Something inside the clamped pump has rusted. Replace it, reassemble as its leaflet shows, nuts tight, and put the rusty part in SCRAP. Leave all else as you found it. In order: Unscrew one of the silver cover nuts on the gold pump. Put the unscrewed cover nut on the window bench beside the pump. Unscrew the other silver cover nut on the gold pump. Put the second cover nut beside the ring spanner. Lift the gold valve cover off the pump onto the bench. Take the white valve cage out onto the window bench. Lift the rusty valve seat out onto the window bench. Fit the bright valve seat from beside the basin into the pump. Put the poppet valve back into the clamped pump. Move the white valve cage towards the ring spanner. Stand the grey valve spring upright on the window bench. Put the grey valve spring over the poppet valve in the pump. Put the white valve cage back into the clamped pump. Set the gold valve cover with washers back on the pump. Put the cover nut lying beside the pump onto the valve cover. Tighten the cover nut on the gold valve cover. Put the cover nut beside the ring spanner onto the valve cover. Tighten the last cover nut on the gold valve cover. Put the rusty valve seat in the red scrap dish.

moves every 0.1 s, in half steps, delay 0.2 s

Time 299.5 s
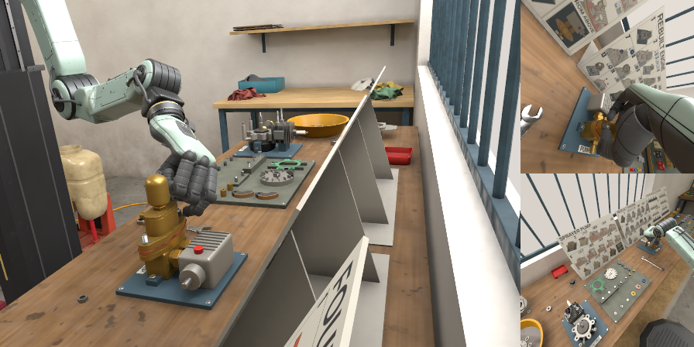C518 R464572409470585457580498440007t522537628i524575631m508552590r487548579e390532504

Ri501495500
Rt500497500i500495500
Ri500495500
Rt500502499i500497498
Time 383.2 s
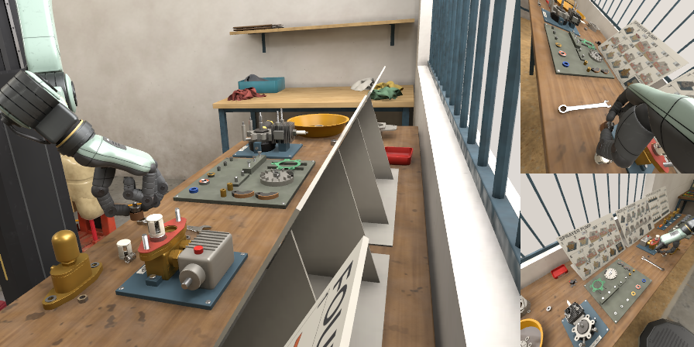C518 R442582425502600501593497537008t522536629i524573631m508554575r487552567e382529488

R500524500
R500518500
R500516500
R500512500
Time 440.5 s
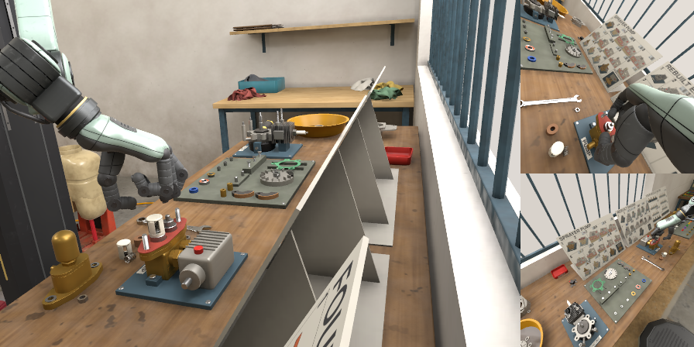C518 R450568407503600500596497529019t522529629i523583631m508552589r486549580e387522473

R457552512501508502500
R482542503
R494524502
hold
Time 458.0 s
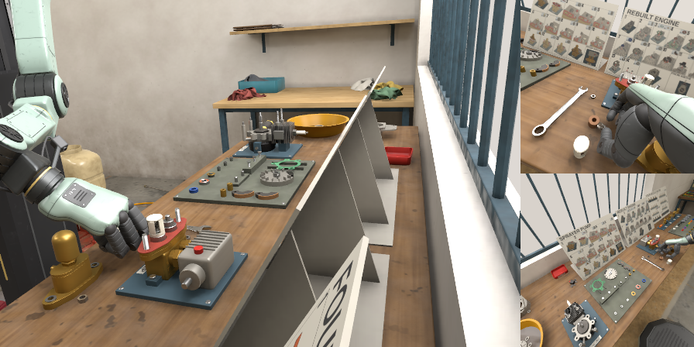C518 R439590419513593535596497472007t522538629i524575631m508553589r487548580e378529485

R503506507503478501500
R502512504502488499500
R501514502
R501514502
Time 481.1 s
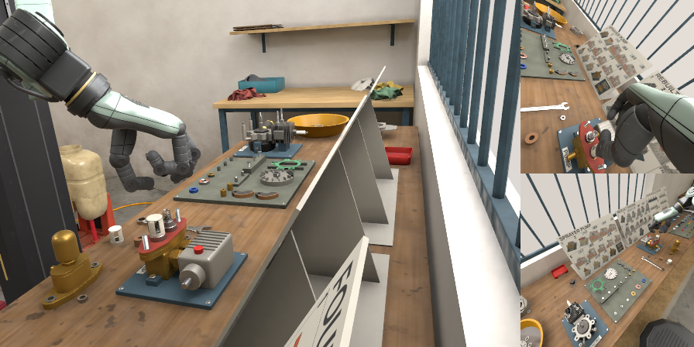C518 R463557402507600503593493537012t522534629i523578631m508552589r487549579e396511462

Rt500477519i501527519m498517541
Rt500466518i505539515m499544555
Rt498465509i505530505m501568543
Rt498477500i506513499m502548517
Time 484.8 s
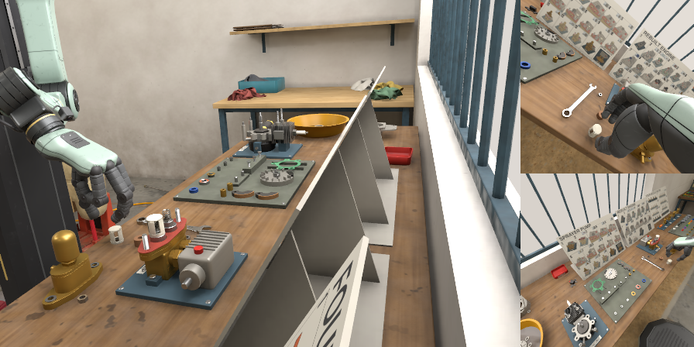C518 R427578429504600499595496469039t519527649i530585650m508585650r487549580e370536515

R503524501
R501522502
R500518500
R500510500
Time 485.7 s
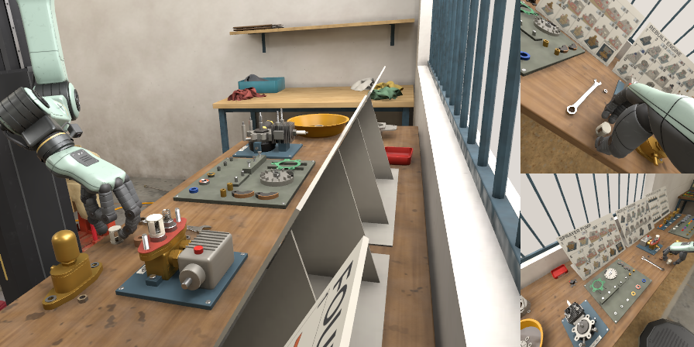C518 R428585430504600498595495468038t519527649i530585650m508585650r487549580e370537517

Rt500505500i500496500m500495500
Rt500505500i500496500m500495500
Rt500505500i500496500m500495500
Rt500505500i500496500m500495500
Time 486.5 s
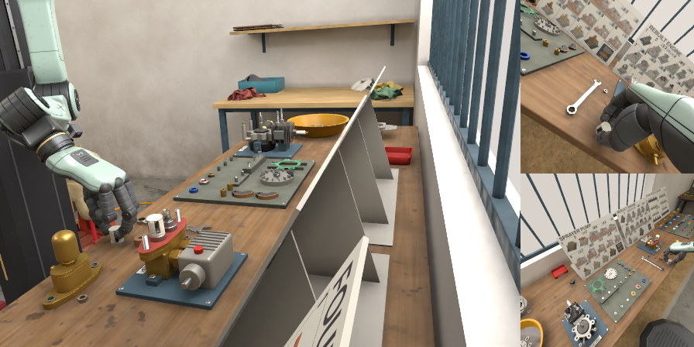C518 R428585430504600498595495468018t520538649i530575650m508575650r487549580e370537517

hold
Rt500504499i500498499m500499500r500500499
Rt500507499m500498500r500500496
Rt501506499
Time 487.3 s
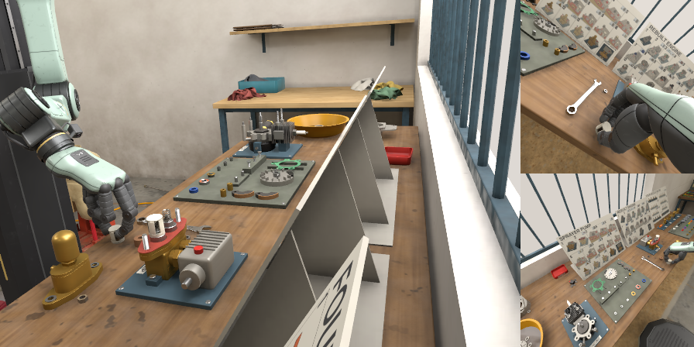C518 R428585430504600498595495468017t520538648i531572650m508576650r487549574e370537517

Rt500506499r500501497
Rm499497498r500501497
hold
Rm500497499r500501498
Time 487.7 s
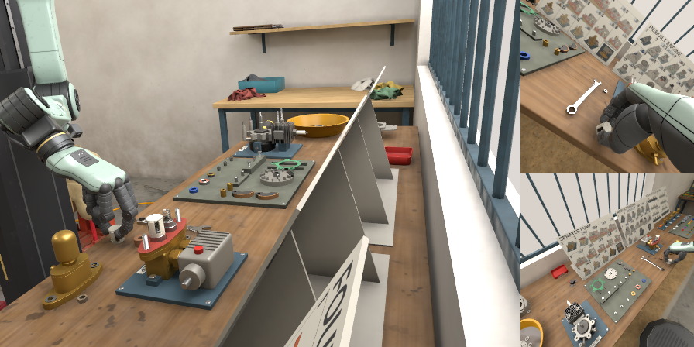C518 R428585430504600498595495468016t520538648i530572650m508576650r487550570e370537517

hold
R500498500
R500488500
R500474500
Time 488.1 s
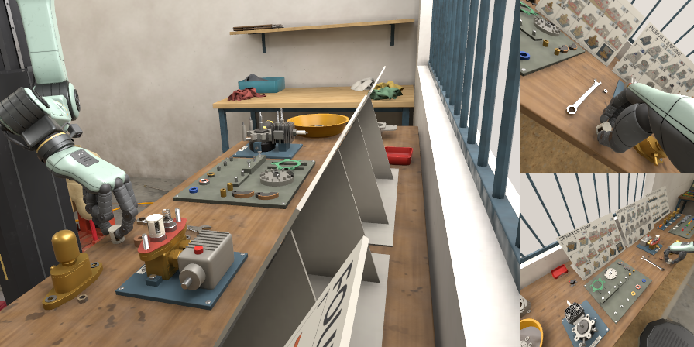C518 R428585430504600498595495468016t520539649i530572650m508576650r487551569e370537517

R502450499
R505430496
R524426481t501506498r500501499
R547432462t501507498i500496499m500496498
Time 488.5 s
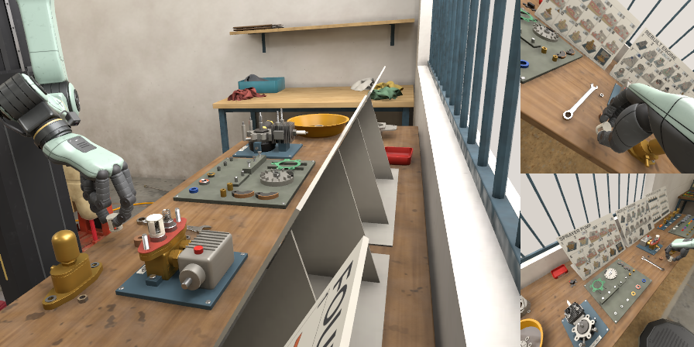C518 R429575429504600498595495468016t520539649i530572650m508576650r487551569e370536516

R567448447t501506498i500497499
R577462436m500497499
R582466432
R581466435t501508498m499496499
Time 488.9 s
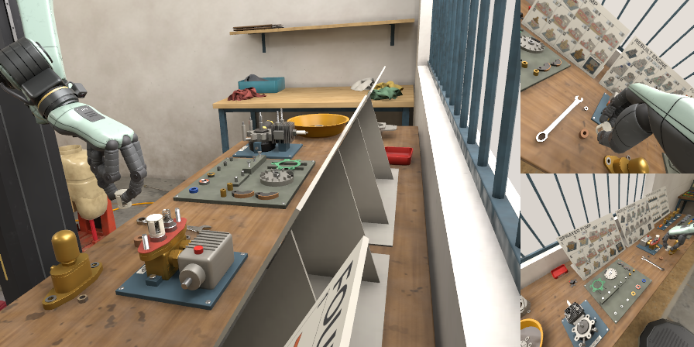C518 R442563419504600498595496468016t520538648i531572649m508575649r487551568e378533500

R575468441i499496499
R567474447499500498500t501509498m500495498
R543492464
R521508482
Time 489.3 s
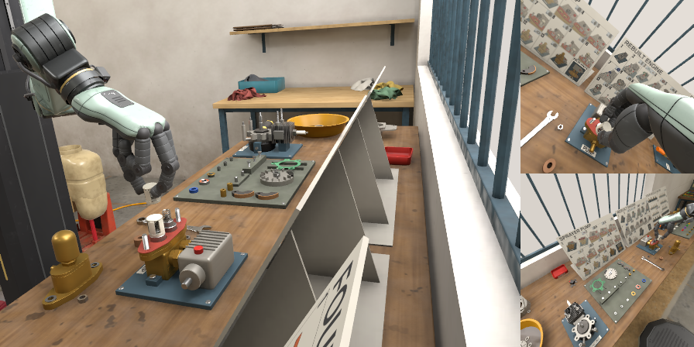C518 R459556405504600499595496469015t520539648i531572650m508575649r487551568e389526483

R505510496
R500504500t500506499i500498500m500497499
hold
hold
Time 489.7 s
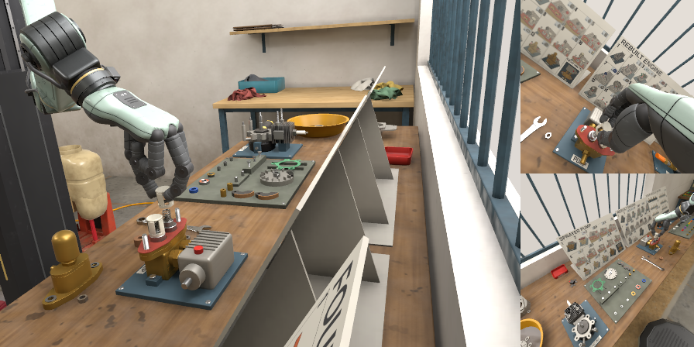C518 R462558403504600499595496468016t520539648i531572650m508575649r487551568e390525482

hold
R500502500495500504500
R501506502493500509500
R502510504495500509500
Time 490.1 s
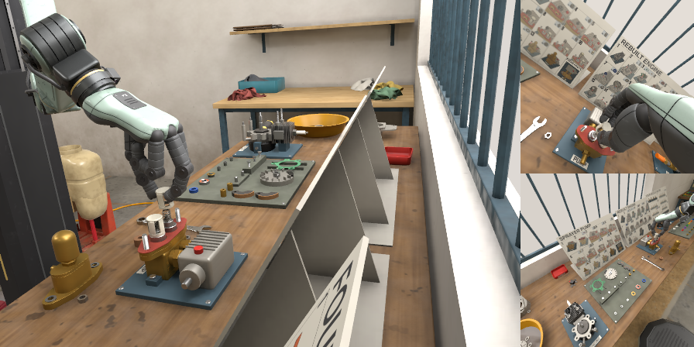C518 R461558403503600497595496468016t520539649i531572650m508575649r487551568e390525482

R503512503496500506500
R501516502
R500516500
R500514500
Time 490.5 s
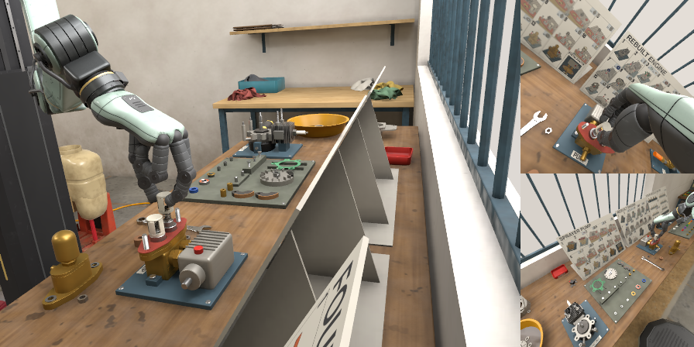C518 R462561403498600494595500469016t520539649i531572650m508575649r487551568e391526483

R500514500
hold
R502502499
R503500501
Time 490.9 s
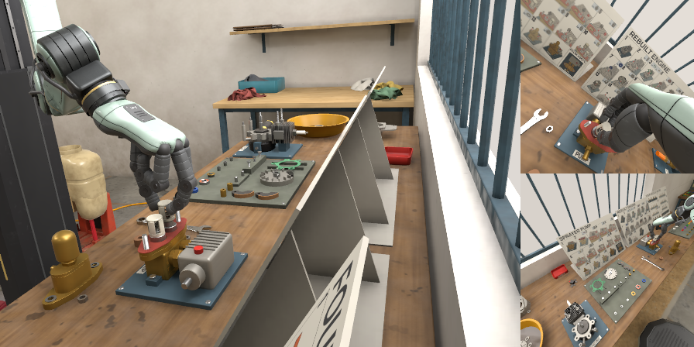C518 R462564403498600494595500468016t520539649i531572650m508575649r487551568e391526484

R500502504
R497502503
R496500502
R495500498
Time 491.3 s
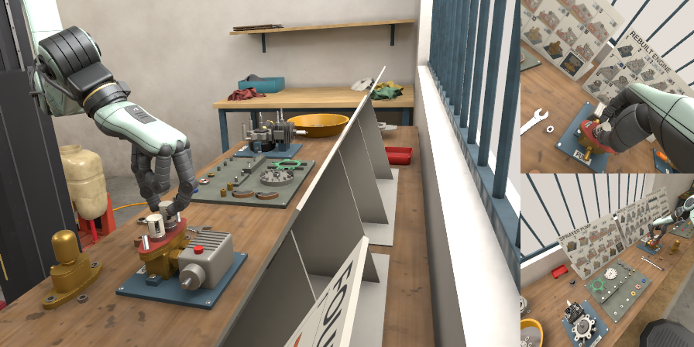C518 R462564404498600494595500468016t520539649i531572650m508575649r487551568e390526484

R496502495
R502502495
R505502496
R504502500
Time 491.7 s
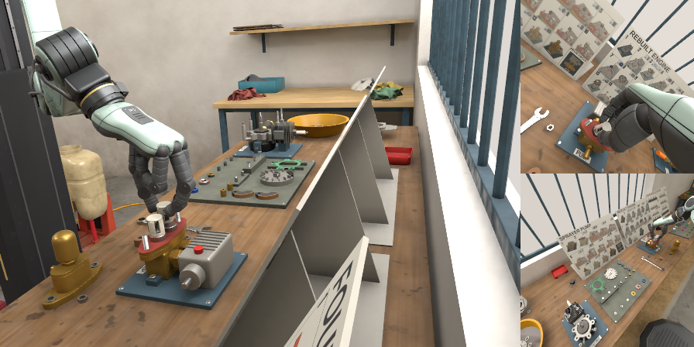C518 R461564403499600494595500469016t520538649i531572650m508575649r487551568e390526484

R503502503
R502504504
R499506503t502507498i499497499
R498504501t502506498
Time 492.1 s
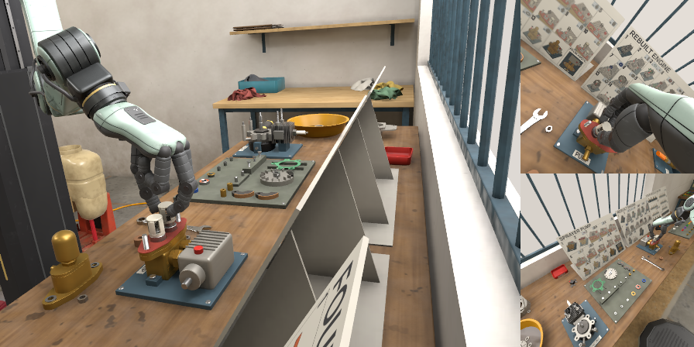C518 R462564403498600494595500468016t520538649i531572650m508575649r487551568e391526484

hold
hold
Rt500506498
R500500500
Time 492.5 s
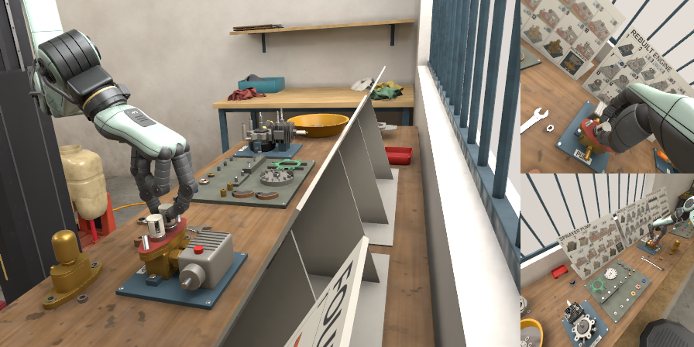C518 R462565403498600494595500468016t521538648i530572650m508575649r487551568e390526484

R500504500
R500506500
hold
hold
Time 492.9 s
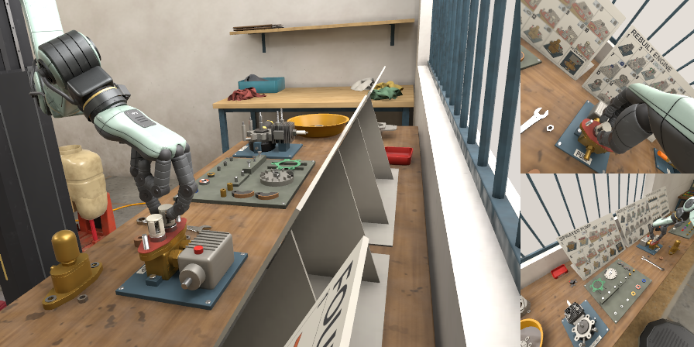C518 R462566403498600494595500469016t520538648i530572650m508575649r487551568e390526484

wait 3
Rt500503499i500499499m500498499
Rt501500500i500499500m500499500
Rt500499500i500501500m500501500
hold
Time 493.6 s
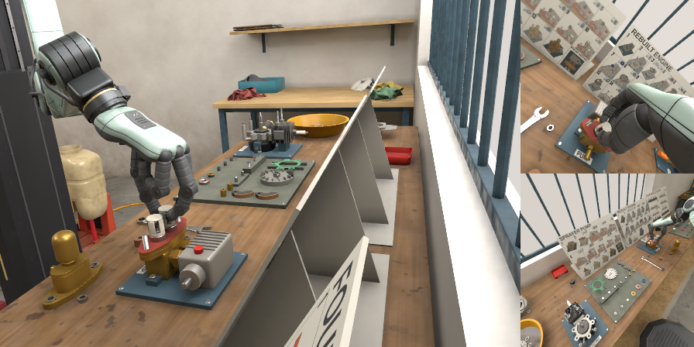C518 R462566403498600494595500468017t520537648i531572650m509575649r487551568e390526484

Rt500499500i500502500m500502500
Rt500499500m500502500
Rt500495500i500505500m500505500r500500501
Rt499491500i500511500m500508500r500498505
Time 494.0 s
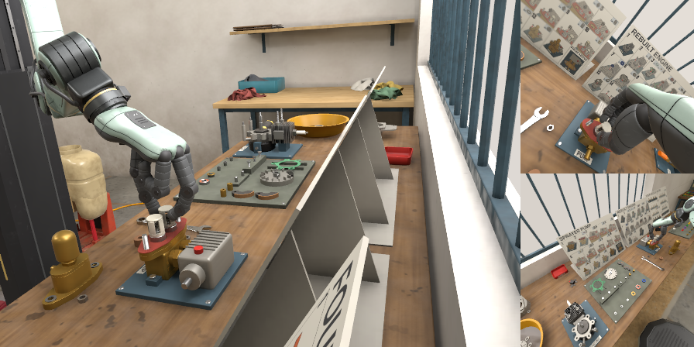C518 R462566403498600494595500468020t520536648i531574650m509577649r487551568e390526484

Rt499491500i500512500m500509500r500499506
Ri500508500m500505500r500499506
Rr500499506
Rr500498505
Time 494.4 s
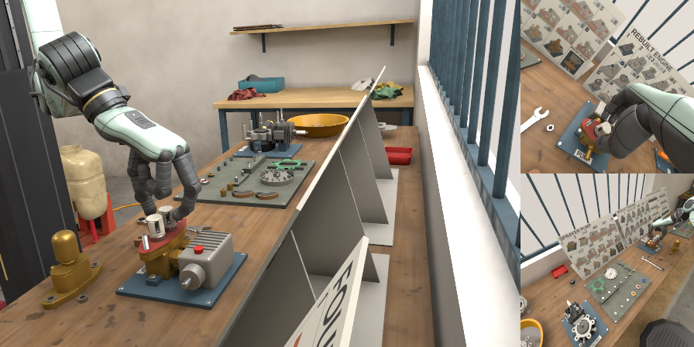C518 R462566403498600494595500468040t519527648i531586650m509587649r487550574e390526484

Rr500499504
hold
hold
hold
hold
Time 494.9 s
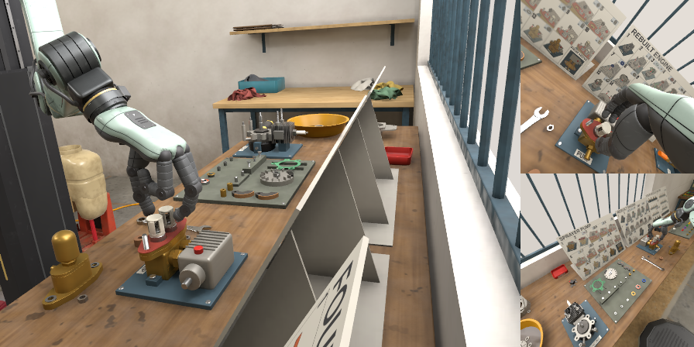C518 R462566403498600494595500468041t519526648i531587650m509587649r487548580e390526484

hold
R500492500
R500478500
R500466500500498500500
R500460500500494500500
R488462497503488501500
R471472489503482501500
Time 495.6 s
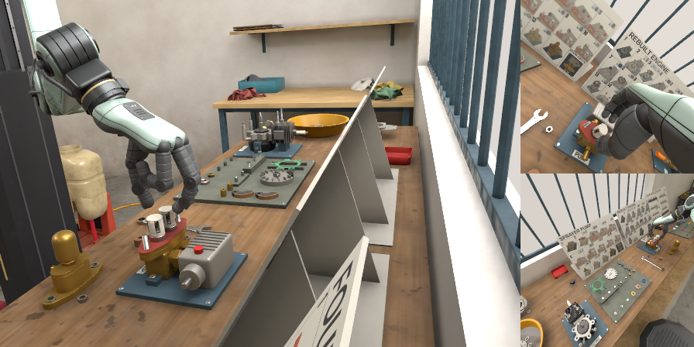C518 R462560403499600494595499470041t519526648i531587650m509587649r487548580e391525483

R453484481504476500500
R435494476504470500500
R425496473504468500500
R421498473504468500500
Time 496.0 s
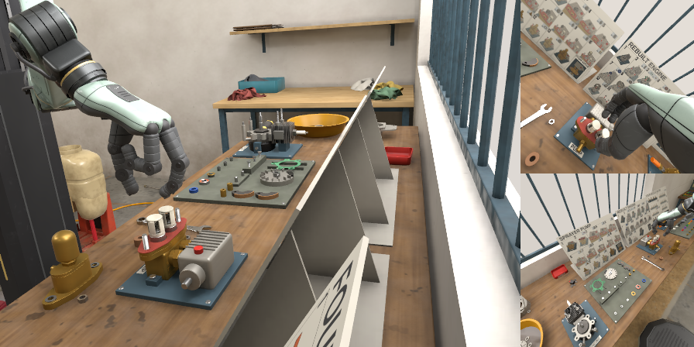C518 R454555400499600495599500485042t519526648i531587650m509587649r487548580e388523476

R422500471504468500500
R422500471504470500500
R425506472503470501500
R430516474503472501500
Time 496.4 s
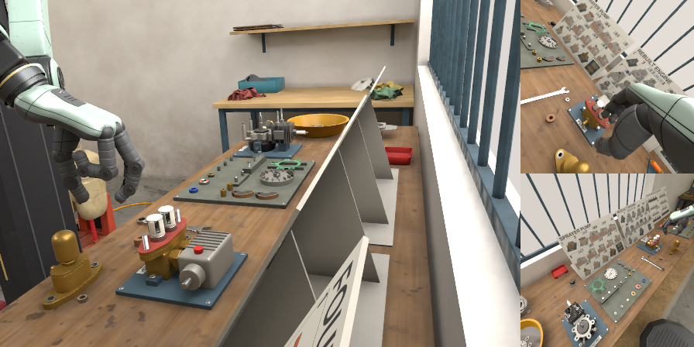C518 R437555394501600498600500510042t519526648i531587650m509587649r487548580e383518466

R448524481503478501500
R472528490501488502500
R489522496501496502500
R498510501
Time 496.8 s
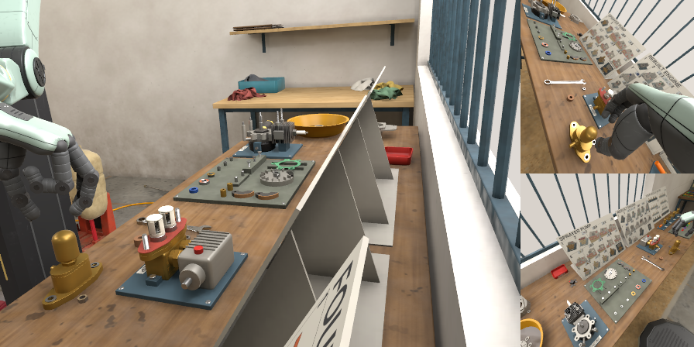C518 R423559389501600500596499528042t519526648i531587650m509587649r487548580e379513459

hold
hold
hold
R500500500
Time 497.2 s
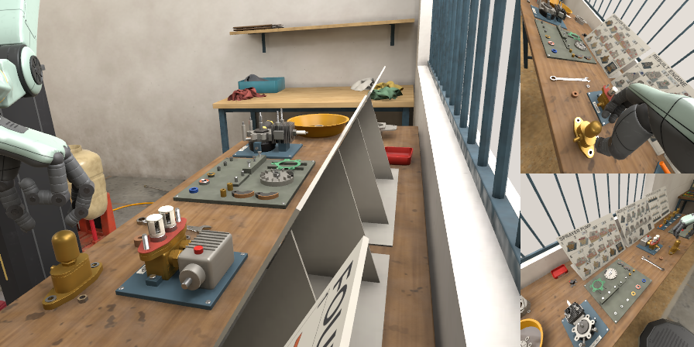C518 R423561389500600500596500529042t519526648i531587650m509587649r487548580e379513459

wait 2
R504514509
R509528516500498500500
R508538514
R506540508
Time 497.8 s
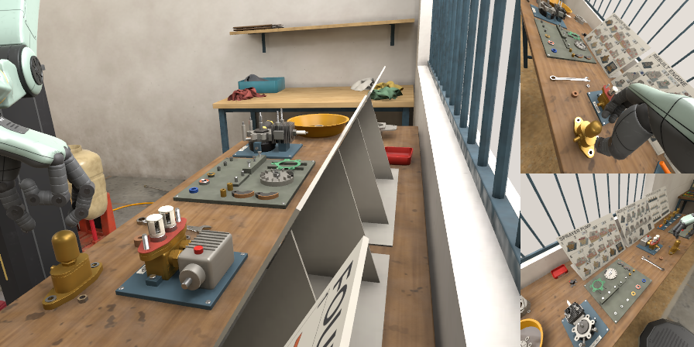C518 R423563390500600500596500529042t519526648i531587650m509587649r487548580e380514461

R502540506
R501532502498500501500
R498518501
hold
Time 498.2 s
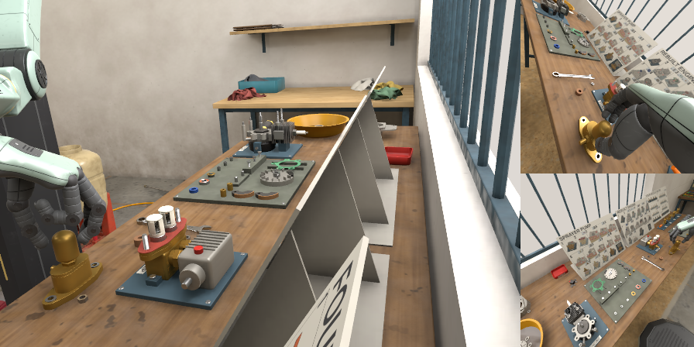C518 R424572392500600500595500530042t519526648i531587650m509587649r487548580e380515462

hold
hold
Rt500503500i500496500m500497500
Rt500504500i500495500m500496500
Ri500495500m500496500
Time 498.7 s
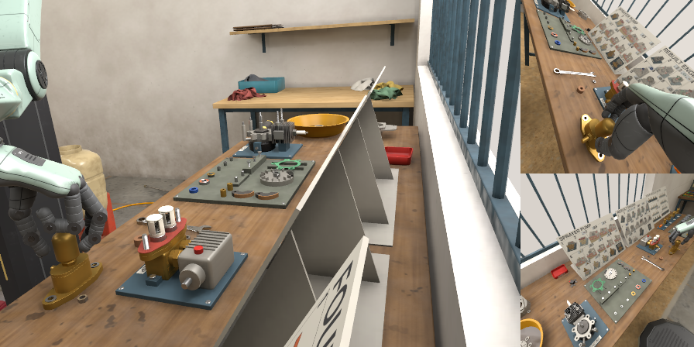C518 R424573392500600499595500530041t519526648i531587650m509587649r487548580e380516462

Rt500503500i500495500m500496500
Rt500503500i500495500m500496500
Rt500503500i500495500m500496500
Rt500503500i500499499m500496500
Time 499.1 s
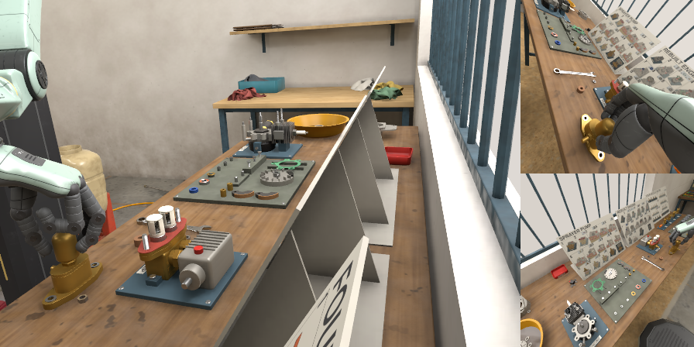C518 R424573392500600499595500530031t519530648i531580650m509581649r487548580e380516462

Rt500503500m500501500
Rt501512497i499492498m499495498r500500499
Rt502525492i498485496m499488495r500500496
Rt502525492i498485496m499487495
Rt503525492i498484496m499487495r500500496
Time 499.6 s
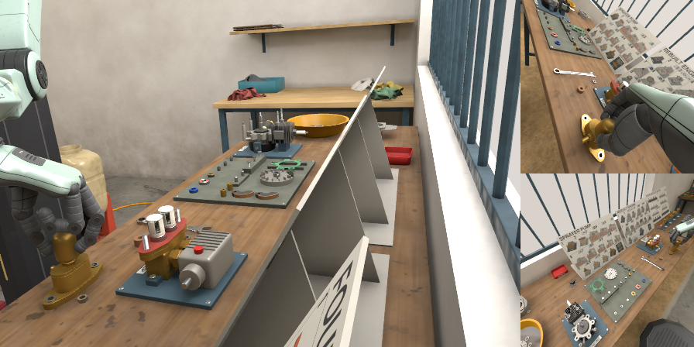C518 R424573392500600500595500530025t520534648i531578650m508579649r487549579e380516462

Rt503526491r500500497
Rt503527491i498484495m500487495r500500497
Rt503528490r500501497
Rt503529490m500487495r500501497
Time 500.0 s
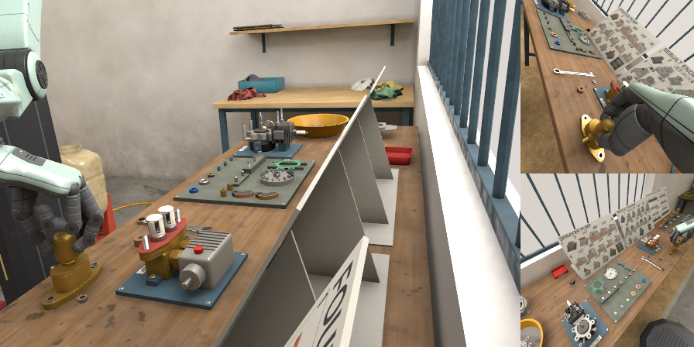C518 R424573392500600500595500530023t520534648i531576650m507577649r487549574e380516462

Rt503532488i497482494m499485494r500501497
Rt503536486i496480493m499483493r500501497
hold
Rr500501498
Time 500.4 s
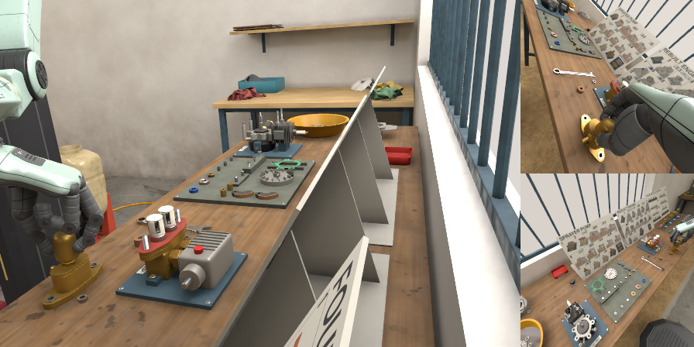C518 R424573392500600500596500530023t520535648i532576650m508577649r487550570e380516462

R500494500r500501499
R500486500
R502470499
R502448499500500500500
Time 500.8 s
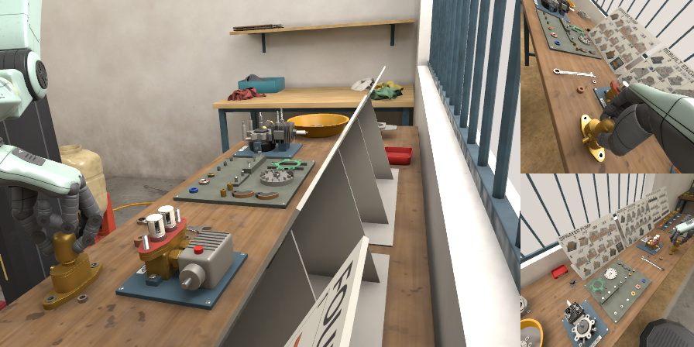C518 R424573392500600500595500530023t519535648i531576650m508577649r487551568e380516463

R500422500
R500404500
R505402502
R515412504
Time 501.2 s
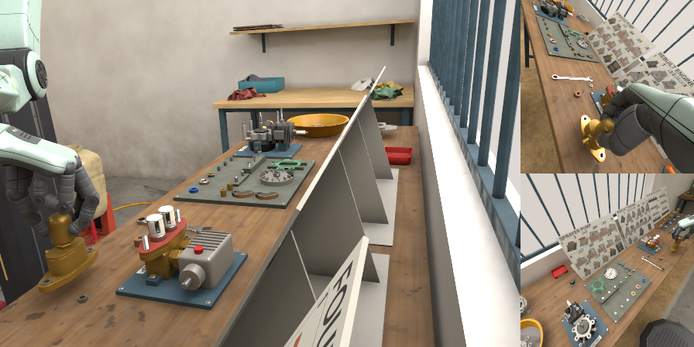C518 R424560392500600499595500530023t519535648i531576650m508577649r487551568e380515461

R533428505
R552450510
R572470515
R592484517
